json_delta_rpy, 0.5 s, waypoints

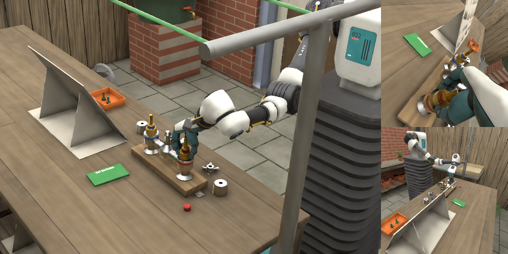R 588 -240 120, -1 0 -100, 4 -100 0, 29, tips 15 25 124, 24 69 125, 6 69 125, -10 43 56, -22 41 51. Base. Camera 1464 645 949, -61 -60 -51, -71 70 2

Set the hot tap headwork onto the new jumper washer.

{"arm": {"position": {"x": 0.2, "y": 0.3, "z": 0.5}, "rotation": {"roll": 0.3, "pitch": -0.2, "yaw": 10.1}, "grip": 0.40, "thumb": {"thumb_x": -0.3, "thumb_y": -4.6, "thumb_z": 0.1}, "index": {"index_x": 0.0, "index_y": 4.2, "index_z": 0.1}, "middle": {"middle_x": 0.1, "middle_y": 4.4, "middle_z": 0.2}, "ring": {"ring_x": -0.1, "ring_y": 0.3, "ring_z": -0.2}, "little": {"little_x": 0.5, "little_y": -0.2, "little_z": 0.4}}, "base": {"forward": 0.0, "left": 0.1, "turn_left": 0.0}}
